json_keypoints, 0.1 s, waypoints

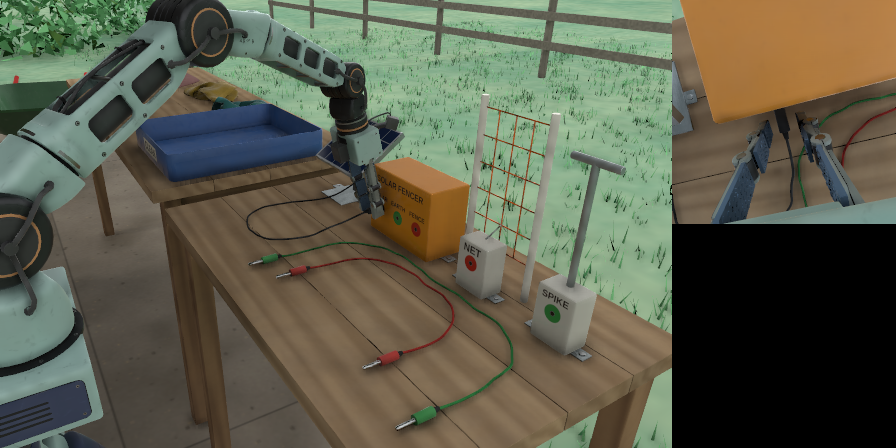R 702 226 935, 26 0 -97, 1 -100 0, 36. Base. Camera 91 -677 1415, 45 78 -44, 86 -50 0
{"arm": {"points": [671.1, 225.0, 1051.0, 702.0, 253.7, 935.2, 702.4, 197.3, 935.1]}, "base": [0.0, 0.0, 0.000]}

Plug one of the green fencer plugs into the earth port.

{"arm": {"points": [672.9, 225.5, 1051.6, 702.9, 258.1, 935.5, 703.2, 193.6, 935.3]}, "base": [0.4, 0.1, 0.000]}
